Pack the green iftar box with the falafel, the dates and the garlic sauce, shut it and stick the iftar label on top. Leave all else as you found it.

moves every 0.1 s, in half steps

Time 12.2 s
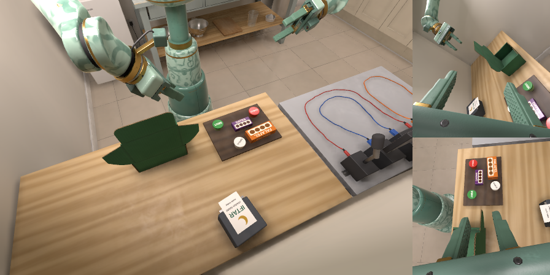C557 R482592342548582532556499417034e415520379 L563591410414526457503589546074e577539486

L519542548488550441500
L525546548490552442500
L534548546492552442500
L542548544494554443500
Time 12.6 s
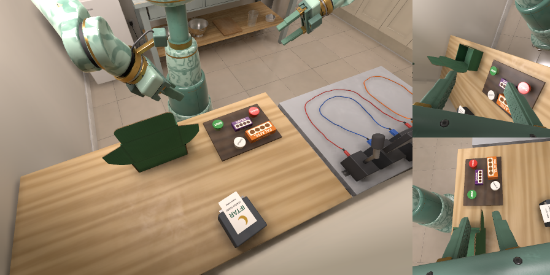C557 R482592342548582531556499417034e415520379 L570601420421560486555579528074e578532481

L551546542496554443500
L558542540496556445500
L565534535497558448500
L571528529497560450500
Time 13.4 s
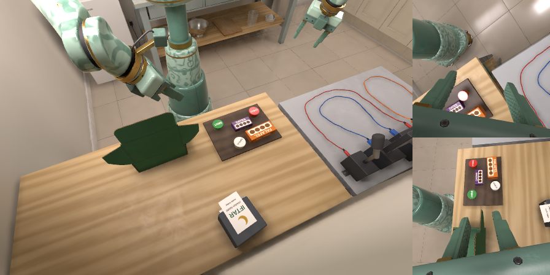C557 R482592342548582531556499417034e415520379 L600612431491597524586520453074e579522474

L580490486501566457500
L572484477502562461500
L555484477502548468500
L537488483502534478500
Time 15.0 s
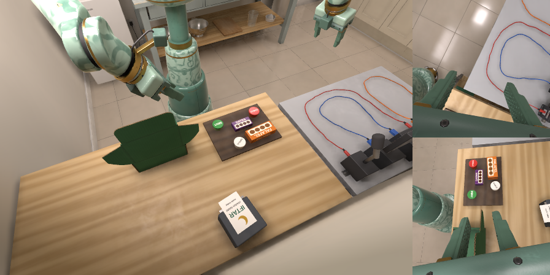C557 R482592342548582531556499417034e415520379 L616609426529594520559499419074e579517471

B497494497
B495488495
B492482493
L494496498501500498500 B489477491
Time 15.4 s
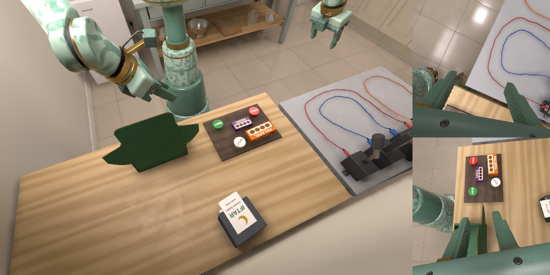C557 R475592342548582531554500416034e408520379 L610609423529594520558499419074e574517469

B487472489
R496498501 B485468487
B483465485
B482462484
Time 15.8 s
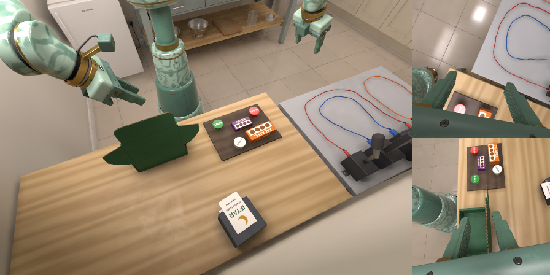C557 R455592339549582529551499414034e389520379 L593609416530593519555499416074e558517463

B481459484
B480458483
B480458483
B481459483
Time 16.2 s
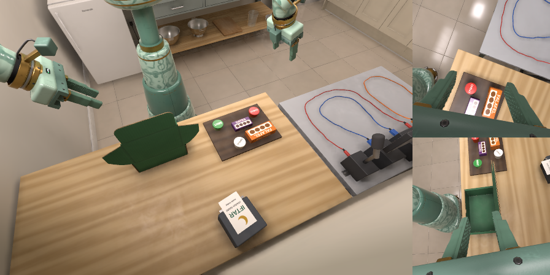C557 R427592338551582526547499412034e364520381 L569609407532593517551499414074e537517456

B481460484
B482462484
B483465485
B485468487
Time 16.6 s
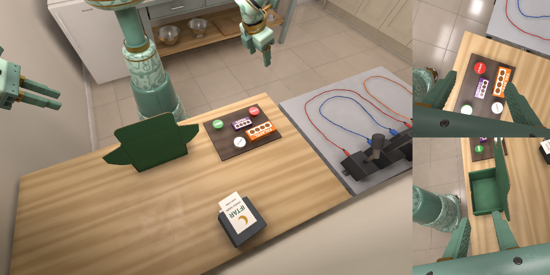C557 R402592338552582524543499410034e341520384 L547609400532593516546499411074e517517450

B487472489
B490477491
B492483493
B495488495
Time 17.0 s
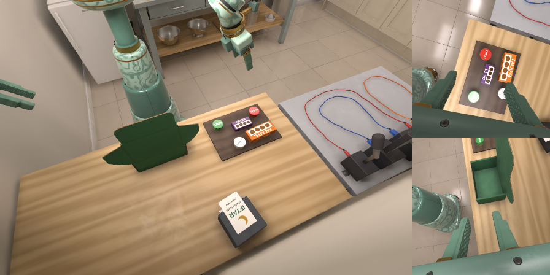C557 R386592338553582522540499408034e327520386 L533609396533593515544499410074e505517448

B497494497
hold
hold
hold
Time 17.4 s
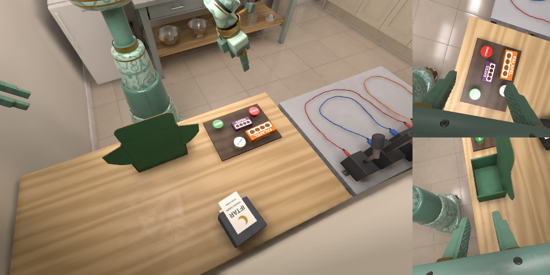C557 R384592338553582522539499408034e325520386 L531609396533593515543499410074e503517447

hold
hold
R498500501
R499508502e500510500 L499508502e500508500
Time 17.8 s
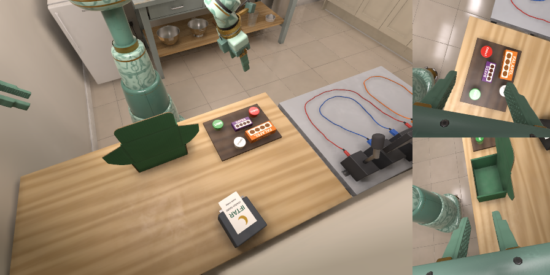C557 R384592338553582522540499408034e325520386 L531609396533593515543499410074e503517447

R501522502e499526502 L501522502e500522500
R502536501e501540502 L500538500e498536499
R500548500e504548501 L501548498e495548497
R498552499e504550501 L500550500e494550498
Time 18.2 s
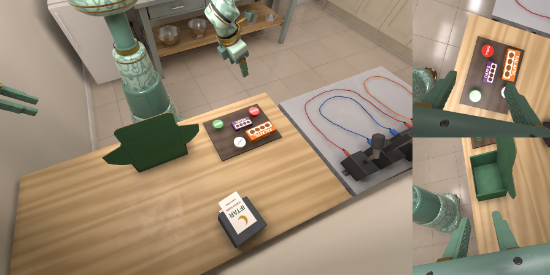C557 R384599339553582522540499408034e325527387 L531617396533593515543499410074e502525447

R498544499e502546501 L500542500e500544500
R499538502e498542499 L499538502e502538501
R499538502e498542499 L499538502e502538499
R500538500e498542499 L500538500e502538499
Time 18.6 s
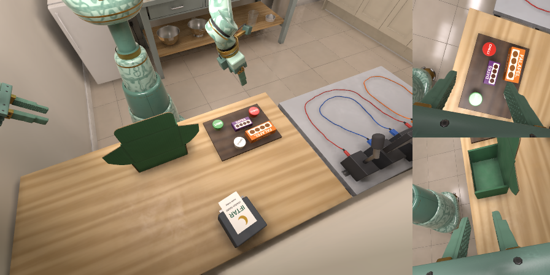C557 R384609339553582522540499408034e326537387 L531626396533593515543499410074e502534447

R500540500e496544499 L500540500e502540499
R500540500e496544499 L500542500e504542501
R499542502e496546499 L499542502e504542501
R499538502e496542499 L499538502e506538500
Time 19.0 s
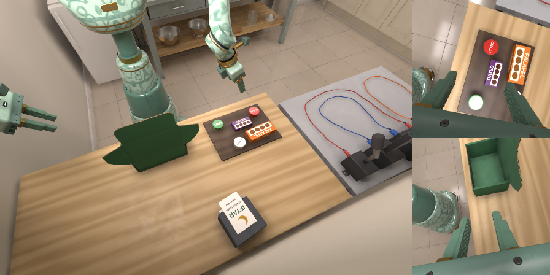C557 R384618338553582522540499408034e325546387 L531635396533593515543499410074e503543447

R499528502e490538499 L500528500e510528501
R500514500e492524500 L500514500e508514500
R500502500 Le504504501
hold
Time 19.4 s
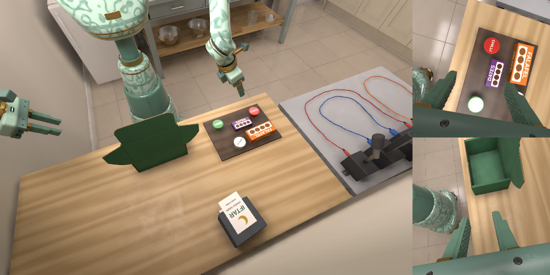C557 R384622338553582522540499408034e324552387 L531638396533593515543499410074e505546447

hold
hold
hold
hold
R499498502 L499498502
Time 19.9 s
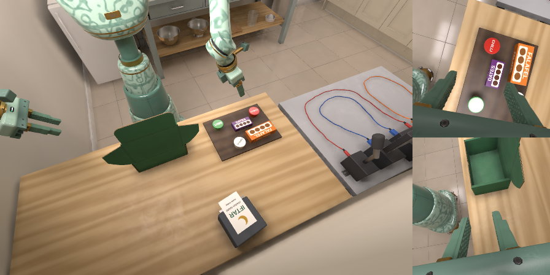C557 R384622338553582522540499408034e324552387 L531639396533593515543499410074e504547447

hold
Re494504498 Le506500502
hold
Re492508500 Le510502503
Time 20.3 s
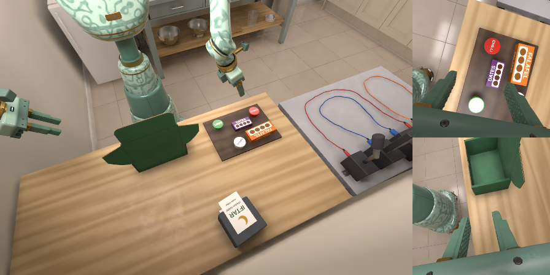C557 R384621338553582522539499408034e323552386 L531639396533593515543499410074e505547447

Re490508499 Le510502503
Re490512499 Le512502503
Re490510497 Le512502503
Re490510497 L500498500e512504503
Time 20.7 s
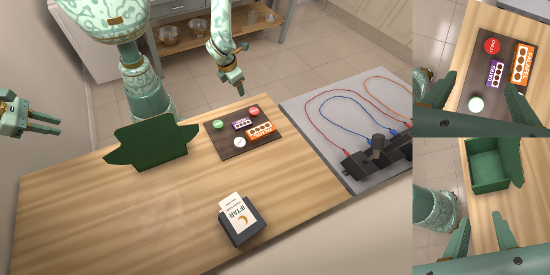C557 R384622338553582522539499408034e321554386 L531639396533593515544499410074e508547448

Re488512499 Le512504503
R499498502e488514499 Le512504503
Re488514499 Le514504504
Re488516497 Le513506505
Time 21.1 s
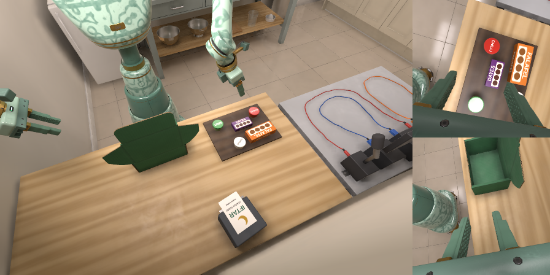C557 R384621338553582522539499408034e318557386 L531639396533593515543499410074e510548448

Re488518497 Le513508505
Re488518497 Le513506505
Re488520497 L500498500e513508505
Re488520497 Le513508505
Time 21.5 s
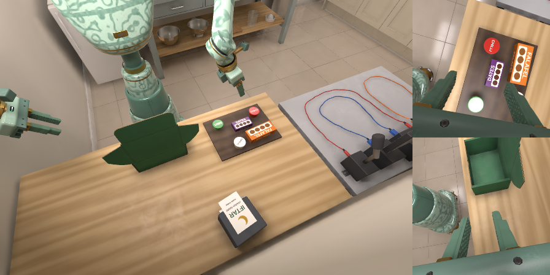C557 R384622338553582522539499408034e316561385 L531638396533593515543499410074e513550449

R499498502e488522497 Le513510505
Re488522497 Le513510507
R499498502e488522497 L500496500e513510507
Re488524497 Le513512507
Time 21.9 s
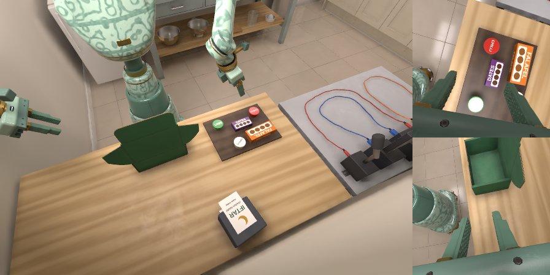C557 R384621338553582522539499408034e313566384 L531638396533593515543499410074e516552451

Re491526496 Le511512507
Re491524496 Le511512505
Re491526496 Le511514507
R499498502e491528496 Le511516507
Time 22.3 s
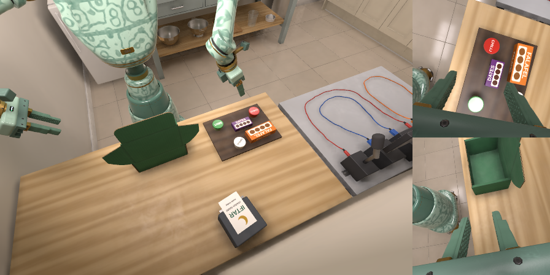C557 R384621338553582522539499408034e311571384 L531638396533593515543499410074e518555452

Re493528496 Le511516507
Re493524496 L501498502e509514506
Re495524495 Le509514506
R499500502e495526495 Le507516504
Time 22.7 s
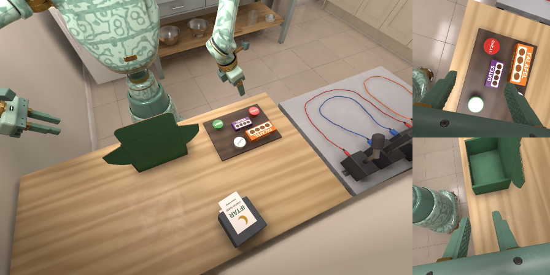C557 R384621338553582522539499408034e309577383 L531638396533593515543499410074e521558454

Re495524495 L500500500e507514504
Re495524495 Le507516504
R499500502e495526495 Le507516504
Re496526493 Le507516506
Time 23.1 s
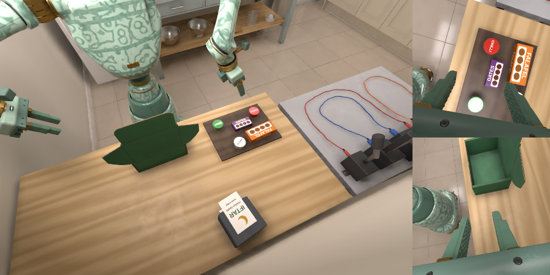C557 R384621338553582522539499408034e308582382 L531638396532593515543499410074e522561455

Re498528493 Le507518506
Re498526493 Le505516505
Re498526493 Le505516503
Re498526491 Le505518503
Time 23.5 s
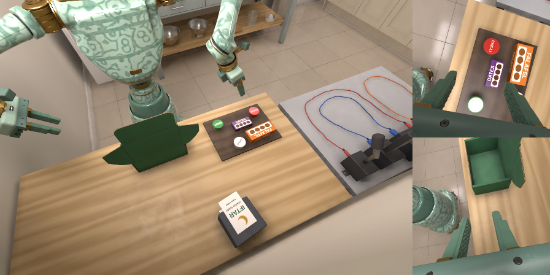C557 R384621338553582522539499408034e308588380 L531638396532593515543499410074e524565456

Re498528491 Le505520505
R499500502e501530490 Le505522505
Re501530490 Le505522505
Re501530490 Le505522505
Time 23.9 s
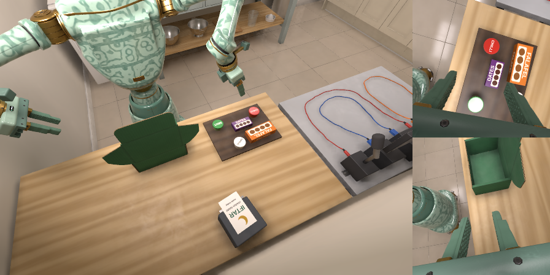C557 R384621338553582522539499408034e307594378 L531638396532593515543499410074e525569457

R499500502e501530490 Le505522503
Re503528490 L499500502501500498500e503520503
Re503526490 Le501518502
R499500502e503528488 Le501520502
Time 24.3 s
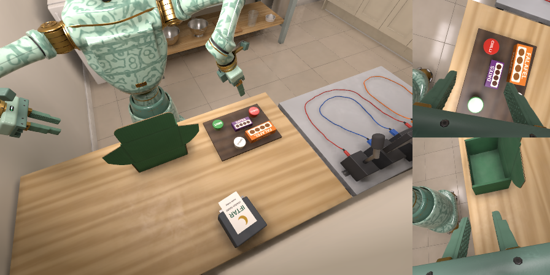C557 R384621338553582522539499408034e308600376 L531638396533593515543499410074e526574458

Re505530487 Le503522503
Re505526489 Le503520503
Re504520491 Le502518501
R499502502e504520491 Le500516500
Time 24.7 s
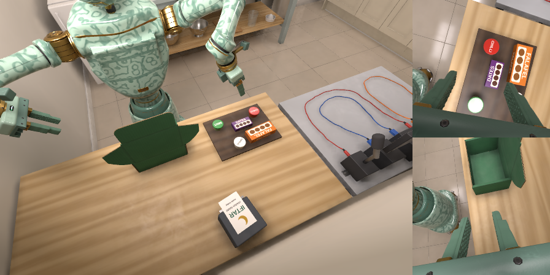C557 R384621339553582522539499408034e308606374 L531638396533593514543499410074e526578458

Re504520491 Le500516500
Re504518491 Le500514500
Re504514493 Le500512500
R499500502e504512493 L499500502e500512500
